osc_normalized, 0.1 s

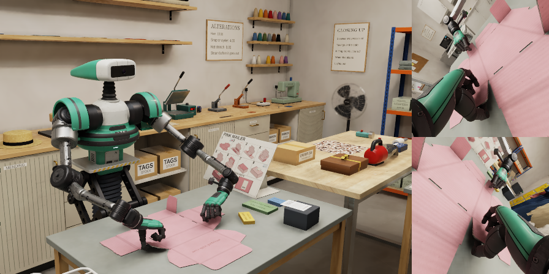R 562 -165 12, 17 17 -97, 0 98 17, 22, tips 17 21 106, 17 72 107, 7 43 74, -10 40 66, -21 40 59. L 564 139 11, 17 -17 -97, 1 98 -17, 22, tips 17 -21 107, 17 -72 108, 7 -44 74, -10 -40 66, -21 -39 60. Base. Camera 1655 -1031 726, -68 70 -21, 72 70 1

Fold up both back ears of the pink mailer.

[-0.001, 0.049, 0.054, 0.014, -0.002, 0.000, 0.55, 0.000, 0.000, 0.000, 0.000, 0.000, 0.000, 0.000, 0.000, 0.000, 0.000, 0.000, 0.000, 0.000, 0.000, 0.000, -0.001, -0.048, 0.052, -0.015, 0.002, 0.001, 0.54, 0.000, 0.000, 0.000, 0.000, 0.000, 0.000, 0.000, 0.000, 0.000, 0.000, 0.000, 0.000, 0.000, 0.000, 0.000, 0.000, 0.000, 0.000]
